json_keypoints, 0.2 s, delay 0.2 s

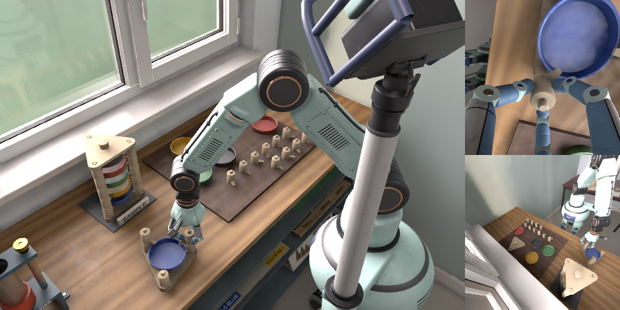R 366 305 92, 0 1 -100, 99 -15 0, 26, tips 0 -21 146, 19 11 146, -17 11 146. Base. Camera -195 761 1041, 50 -56 -66, -74 -67 2
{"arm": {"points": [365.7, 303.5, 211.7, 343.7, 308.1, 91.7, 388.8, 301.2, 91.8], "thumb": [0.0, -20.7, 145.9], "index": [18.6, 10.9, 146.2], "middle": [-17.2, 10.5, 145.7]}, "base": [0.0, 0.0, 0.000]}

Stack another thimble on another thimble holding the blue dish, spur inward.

{"arm": {"points": [365.6, 302.6, 230.6, 336.1, 308.2, 110.5, 396.0, 299.0, 110.7], "thumb": [0.0, -28.8, 145.9], "index": [24.6, 14.4, 146.2], "middle": [-24.0, 14.2, 145.7]}, "base": [-0.1, 0.1, 0.000]}
